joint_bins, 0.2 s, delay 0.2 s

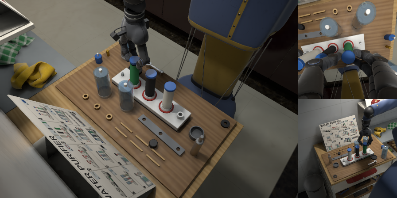R joints 127 35 -117 124 -70 22 -75, 619 -143 181, 0 0 -100, -33 -94 0, 31, tips 0 -27 177, 15 26 179, -15 27 178. Torso joints 574. Camera 1069 230 760, -48 -32 -82, -60 80 4

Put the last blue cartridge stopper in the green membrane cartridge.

128 129 127 127 128 128 127 28 128 128 128 128 128 128 128 128 128 128
